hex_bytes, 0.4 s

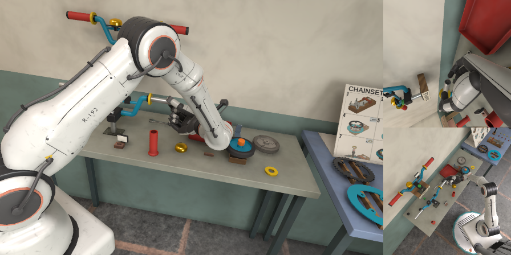R -55 412 874, -84 -33 43, 10 69 71, 32, tips 21 30 159, 22 104 161, 9 62 106, -14 57 94, -30 55 84. Base. Camera 1377, 5 52 85, 99 -10 0

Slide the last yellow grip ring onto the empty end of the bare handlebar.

9207DE5A978379478BC0F8177F880D800800800800800800800800800800800800800800800
